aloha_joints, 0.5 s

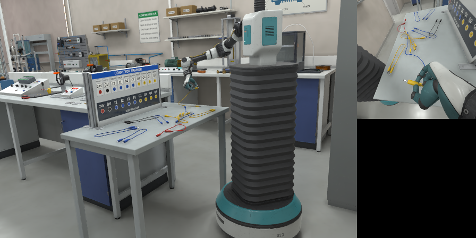R joints -8 67 74 110 -86 -32, 255 -484 909, -54 46 -71, 82 48 -31, 0, tips 18 36 106, 18 57 108, 7 45 63, -10 43 56, -22 42 51. Torso joints 432. Base. Camera 910 1664 1256, -22 -94 -25, -97 24 -6
[-0.132, 1.170, 1.296, 1.928, -1.497, -0.550, 0.00, 0.018, 0.036, 0.106, 0.018, 0.057, 0.108, 0.007, 0.045, 0.063, -0.010, 0.043, 0.056, -0.022, 0.042, 0.051, 0.432, 0.000, 0.000, 0.000]

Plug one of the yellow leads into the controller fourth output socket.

[-0.187, 1.219, 1.396, 1.884, -1.332, -0.092, 0.00, 0.019, 0.040, 0.104, 0.019, 0.052, 0.105, 0.007, 0.044, 0.063, -0.010, 0.043, 0.056, -0.021, 0.042, 0.051, 0.432, 0.000, 0.000, 0.000]
